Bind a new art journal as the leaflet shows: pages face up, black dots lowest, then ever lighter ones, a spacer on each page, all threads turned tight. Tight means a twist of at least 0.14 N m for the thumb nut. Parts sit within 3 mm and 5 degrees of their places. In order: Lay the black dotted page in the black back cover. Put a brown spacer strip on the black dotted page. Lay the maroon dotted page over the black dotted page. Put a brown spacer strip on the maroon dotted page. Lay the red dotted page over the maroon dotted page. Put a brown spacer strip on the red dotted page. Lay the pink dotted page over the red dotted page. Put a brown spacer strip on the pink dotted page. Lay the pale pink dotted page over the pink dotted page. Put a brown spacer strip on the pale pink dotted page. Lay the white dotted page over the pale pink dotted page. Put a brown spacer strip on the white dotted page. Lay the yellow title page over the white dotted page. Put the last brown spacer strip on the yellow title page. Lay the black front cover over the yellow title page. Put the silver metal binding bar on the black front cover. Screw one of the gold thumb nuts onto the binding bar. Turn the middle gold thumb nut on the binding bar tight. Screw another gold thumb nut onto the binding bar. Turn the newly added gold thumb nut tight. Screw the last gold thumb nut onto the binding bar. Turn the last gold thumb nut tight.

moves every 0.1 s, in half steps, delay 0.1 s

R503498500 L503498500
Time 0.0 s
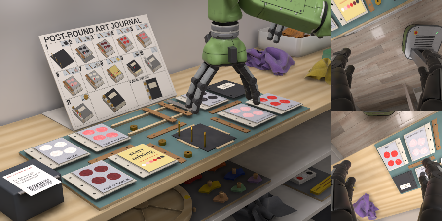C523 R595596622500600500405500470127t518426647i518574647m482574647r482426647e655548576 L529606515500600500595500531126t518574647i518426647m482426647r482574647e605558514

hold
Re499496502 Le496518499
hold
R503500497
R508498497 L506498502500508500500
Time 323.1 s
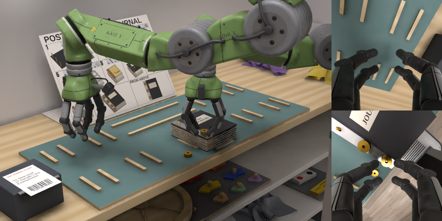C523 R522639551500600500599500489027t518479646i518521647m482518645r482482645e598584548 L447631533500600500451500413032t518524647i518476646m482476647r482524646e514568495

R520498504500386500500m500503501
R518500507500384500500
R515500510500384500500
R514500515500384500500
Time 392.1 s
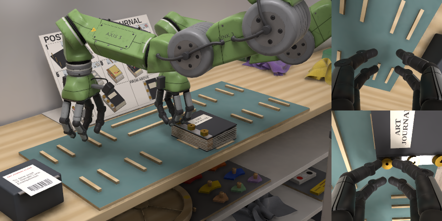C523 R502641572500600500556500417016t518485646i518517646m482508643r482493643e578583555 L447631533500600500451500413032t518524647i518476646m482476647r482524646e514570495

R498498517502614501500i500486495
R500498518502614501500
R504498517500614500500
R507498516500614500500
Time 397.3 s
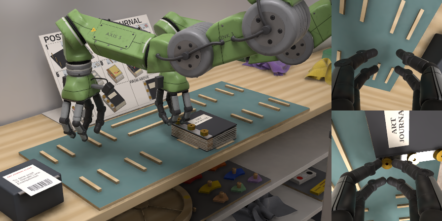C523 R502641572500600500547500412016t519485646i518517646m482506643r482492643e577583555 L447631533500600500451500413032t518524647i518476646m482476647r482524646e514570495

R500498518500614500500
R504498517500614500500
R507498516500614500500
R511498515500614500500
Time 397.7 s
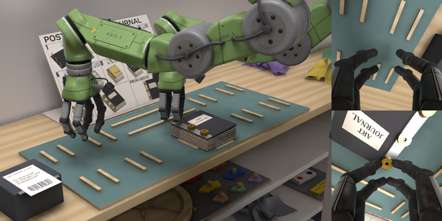C523 R502641576500600500468500405016t518485646i518516646m482506643r482492643e576584556 L447631533500600500451500413032t518524647i518476646m482476647r482524646e514570495

R512498513500614500500
R515498510500614500500
R518498507500614500500
R519498506502614501500
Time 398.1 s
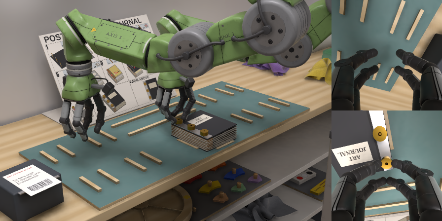C523 R504641578500600500409500458016t518485647i518516646m482506643r482492643e578586557 L447631533500600500451500413032t518524647i518476646m482476647r482524646e514570495

R520498501502614501500
R518498497500616500500
R515498495499608502500
R511498496500570500500
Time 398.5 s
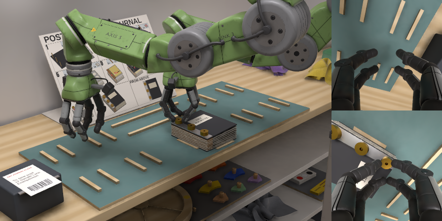C523 R507641578500600500407500537016t518484647i518516646m482506643r482492643e581588556 L447631533500600500451500413032t518524647i518476646m482476647r482524646e514570495

hold
R502498501500504500500
hold
Rt500508497i500491497m500498499r500502499
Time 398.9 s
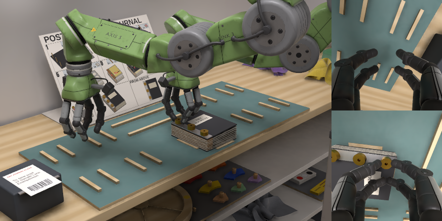C523 R509641578500600500423500564016t518484647i518515646m482506643r482492643e582589556 L447631533500600500451500413032t518524647i518476646m482476647r482524646e514570495

Rt500503499i500497499m500499500r500501500
R502496501502492501500t500499500i500501500m500501500r500499500
R496492505502454501500t500499500i500501500
R489490507500412500500t500499500i500502500m500502500r500498500
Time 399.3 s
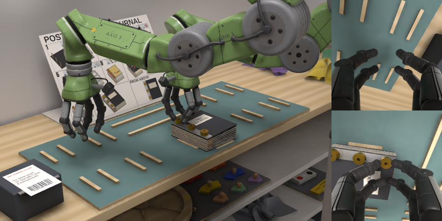C523 R508641578500600500420500560019t518482647i518516646m482506643r482492643e582589556 L447631533500600500451500413032t518524647i518476646m482476647r482524646e514570495

R486488507500390500500t500498500i500502500m500503500r500497500
R485490503500386500500t500496499i500504500m500508501r500494501
R486494498500386500500m500510502r500492502
R487498494500386500500t500498500i500503500m500510503r500492503
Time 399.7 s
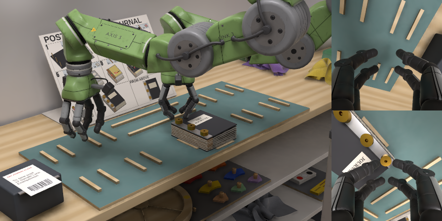C523 R505639579500600500401500488025t518479647i518519646m482511643r482488643e579587557 L447631533500600500451500413032t518524647i518476646m482476647r482524646e514570495

R488498490500386500500m500507502r500493502
R489498488500386500500m500505502r500495502
R490498487500386500500t500501500
R495500485500386500500
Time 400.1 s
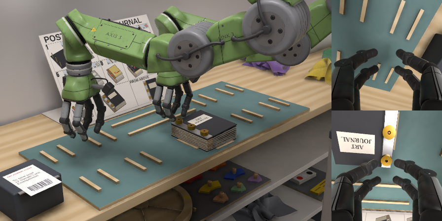C523 R502639577500600500441500419028t518478647i518521646m482520646r482480646e576584557 L447631533500600500451500413032t518524647i518476646m482476647r482524646e514570495

R499500483500386500500
R503498481500386500500m500501500
R506498481500386500500
R509498484499386502500
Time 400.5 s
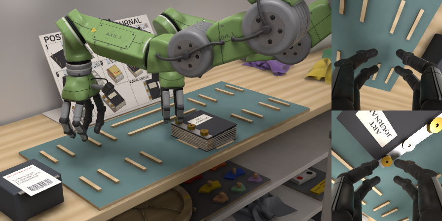C523 R501639573500600500518500402027t518479647i518521646m482521647r482479647e576583556 L447631533500600500451500413032t518524647i518476646m482476647r482524646e514570495

R512500486499386502500
R515500486500386500500
R516504490502386501500
R516508493500392500500
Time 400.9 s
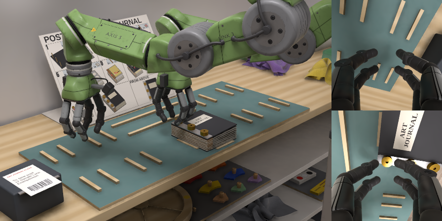C523 R503639571500600500584500446027t518479647i518521646m482522647r482479647e578583554 L447631533500600500451500413032t518524647i518476646m482476647r482524646e514570495

R514508496500432500500
R507502498500474500500
hold
R502498501500500500500
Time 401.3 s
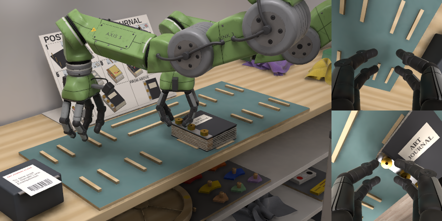C523 R505640570500600500599500484027t518479647i518521646m482521646r482479647e581583554 L447631533500600500451500413032t518524647i518476646m482476647r482524646e514570495

hold
hold
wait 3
R503500500t500505500i500496500m500496500r500504500
R503502500t500506500i500495500m500495500r500505500
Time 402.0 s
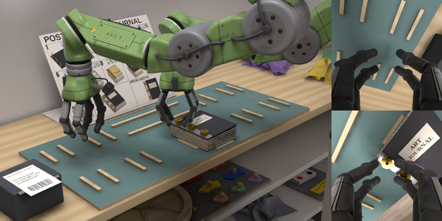C523 R505640570500600500599500484027t518479647i518521646m482521646r482479647e580583554 L447631533500600500451500413032t518524647i518476646m482476647r482524646e514570495

R503504500t500506500r500505500
R500502500500508500500i500495500m500495500r500504500
R496502502500544500500t500503499i500496499m500497499r500504499
R490500505500586500500t500507497i500491497m500492497r500508497
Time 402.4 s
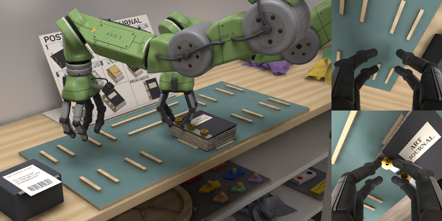C523 R505641570500600500598500479019t518484647i518518647m482516647r482484647e580583554 L447631533500600500451500413032t518524647i518476646m482476647r482524646e514570495

R488500508500610500500t500510495i500486494m500489495r500511495
R488500511500614500500t500509496m500491496
R490498512500614503500t500510497i500485495m500493498r500507498
R493498515500614503500t500510497i500486495r500504499
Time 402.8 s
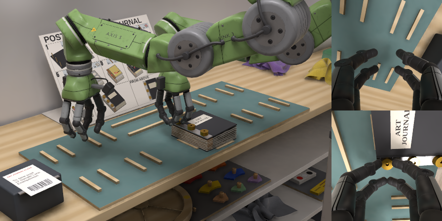C523 R502641572501600500556500417017t518485646i518517646m482507643r482493643e577583555 L447631533500600500451500413032t518524647i518476646m482476647r482524646e514570495

R497498516500614500500
R498498517500614500500
R501498517500614500500t500509497i500487496m500498499r500502499
R504498517502614501500t500508497i500488496m500499499r500501499
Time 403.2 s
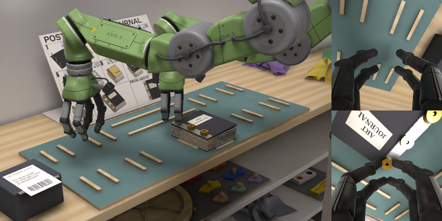C523 R502641575500600500478500402017t518485647i518517646m482507643r482494643e576584556 L447631533500600500451500413032t518524647i518476646m482476647r482524646e514570495

R510498516502616501500t500508497i500489497m500500499r500500499
R512498513500614503500t500507497i500490497m500501500r500499500
R514498512499614502500t500508497
R516500509500614500500t500509497i500489496m500499500r500502500
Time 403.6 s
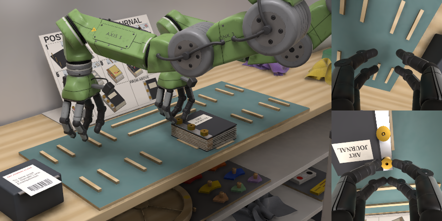C523 R504641578500600500414500449017t519484647i518517647m482508643r482493643e577586557 L447631533500600500451500413032t518524647i518476646m482476647r482524646e514570495

R518500507500616500500t500511496i500487495m500497499r500504499
R519498503502614501500m500496499
R517498499502614501500i500488496m500497499
R517500496500608500500t499510496i500489496m500498499r500502499
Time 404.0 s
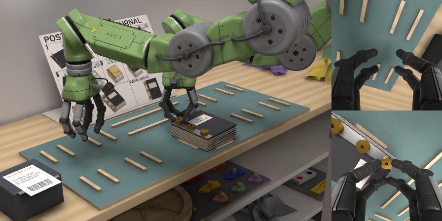C523 R507641578500600500404500527017t519484647i518516646m482507643r482494643e580588557 L447631533500600500451500413032t518524647i518476646m482476647r482524646e514570495

R510500498500570500500i500490496r500501499
R504498501500528500500t500509497i500491497m500499500r500501500
hold
Rt500510496i501490496
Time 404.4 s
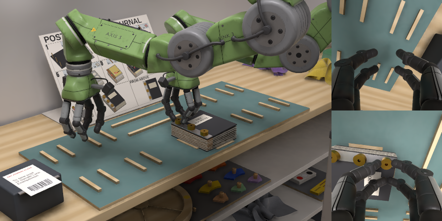C523 R508641577500600499423500564017t518483647i518516646m482507643r482493643e582589556 L447631533500600500451500413032t518524647i518476646m482476647r482524646e514570495

Rt500508497i500492497
Rt500503499i500497499m500499499r500500499
R502496504502492501500t500499500i500501500m500501500r500499500
R496492507502454501500t500499500i500502500r500498500
R491490508502412501500t500498500i500502500m500503500r500498500
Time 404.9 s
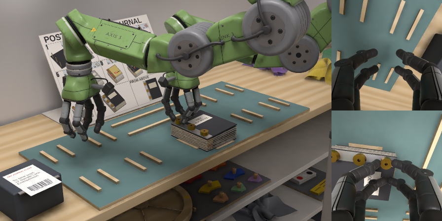C523 R508641578500600500422500563019t519482647i518516646m482507643r482493643e582589556 L447631533500600500451500413032t518524647i518476646m482476647r482524646e514570495

R486488507500390500500t500498500i500503500m500503500r500497500
R485490503500386500500t500496500i500505500m500507501r500492501
R484494500500386500500t500497499i500503500m500509502r500491502
R487498494500386500500t500499499m500509502r500491502
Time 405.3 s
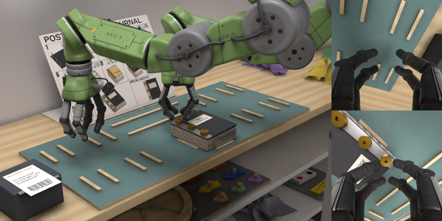C523 R505639579500600500400500498025t519479648i518520646m482511644r482489644e579587557 L447631533500600500451500413032t518524647i518476646m482476647r482524646e514570495

R487498491500386500500m500507502r500493502
R489498488500386500500
R492498485502386501500
R496498483502386501500
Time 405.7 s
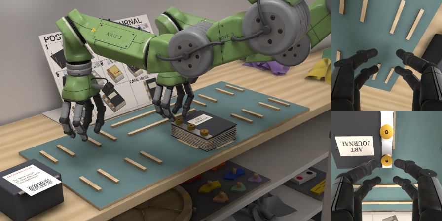C523 R502639578500600500433500426028t519478647i518521646m482520646r482480646e576584557 L447631533500600500451500413032t518524647i518476646m482476647r482524646e514570495

R499498483500386500500m500501500
R502498483500386500500
R504498483500386500500
R507500482500386500500
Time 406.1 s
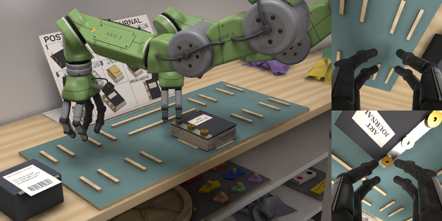C523 R501639574500600500509500400028t519478647i518521646m482521646r482479646e576583556 L447631533500600500451500413032t518524647i518476646m482476647r482524646e514570495

R510500485500386500500
R515500486500386500500
R518504489500386500500
R519508493500394500500
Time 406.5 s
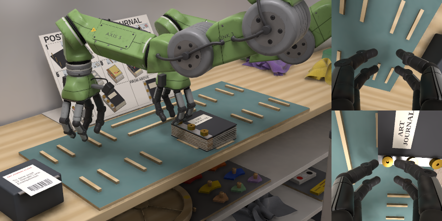C523 R503639571500600500579500438028t519478647i518521646m482521646r482479646e578583554 L447631533500600500451500413032t518524647i518476646m482476647r482524646e514570495

R513508498500432500500
R506502500500474500500
hold
R503498500500500500500
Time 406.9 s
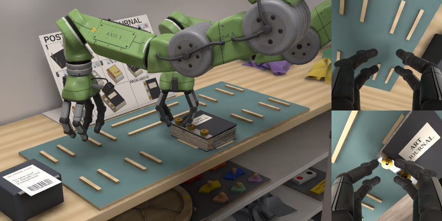C523 R505640570500600500599500484028t519478647i518521646m482521646r482479646e580583554 L447631533500600500451500413032t518524647i518476646m482476647r482524646e514570495

R503500500
hold
hold
hold
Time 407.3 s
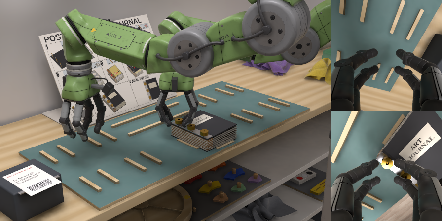C523 R505640570500600500599500484028t519478647i518521646m482521646r482479646e580583554 L447631533500600500451500413032t518524647i518476646m482476647r482524646e514570495

Rt500501500
R503500500t500505500i500496500m500496500r500504500
R503502500
R503502500499508502500t500505500i500496500m500496500r500504500
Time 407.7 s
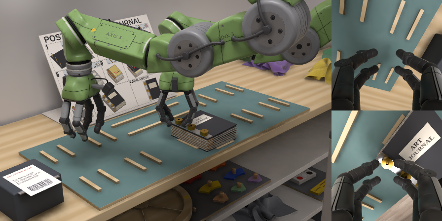C523 R505641570500600500599500484023t519481647i518520646m482520646r482481646e580583554 L447631533500600500451500413032t518524647i518476646m482476647r482524646e514570495

R496502502499544502500t500504500i500501500m500496500r500504500
R489500504500586500500t500501499i500498499m500498499r500502499
R488500508500610500500t500504498i500493498m500494498r500506498
R488498511500614500500t500507497i500487496m500490496r500510496
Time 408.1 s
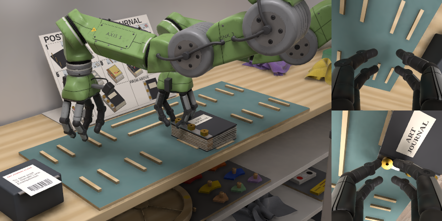C523 R503641571500600500584500446019t519484646i518519646m482516646r482485646e579583554 L447631533500600500451500413032t518524647i518476646m482476647r482524646e514570495

R491498513500614500500t500509497i500487496m500490496r500510496
R494498516500614500500t500509497i500487496m500492497r500508497
R498498517500614500500
R501498517500614500500
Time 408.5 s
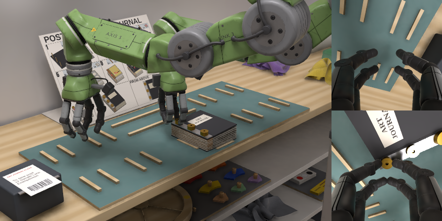C523 R501641574500600500519500402017t519485646i518517646m482507642r482494642e576584555 L447631533500600500451500413032t518524647i518476646m482476647r482524646e514570495

R504498517502614501500
R507498516502614501500
R511498515500614500500
R514498515500614500500
